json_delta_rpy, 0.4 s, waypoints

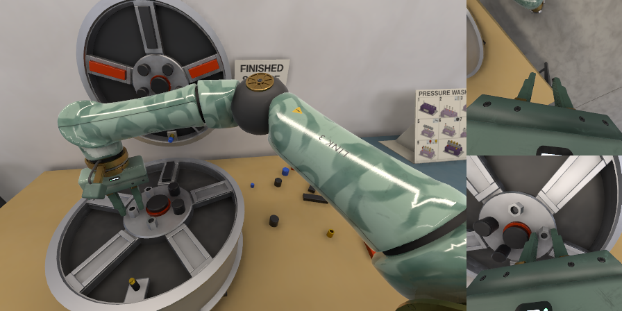R 556 12 188, 0 0 -100, 6 100 0, 27. L 385 423 268, -1 0 -100, -28 96 0, 35. Base. Head -32 34. Camera 187 -46 528, 71 -44 -56, -52 -85 0

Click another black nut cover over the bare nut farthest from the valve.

{"right": {"position": {"x": -17.7, "y": -51.7, "z": 27.9}, "rotation": {"roll": 0.1, "pitch": 0.0, "yaw": -0.1}, "grip": 0.27}, "left": {"position": {"x": -0.2, "y": -0.2, "z": 0.2}}}
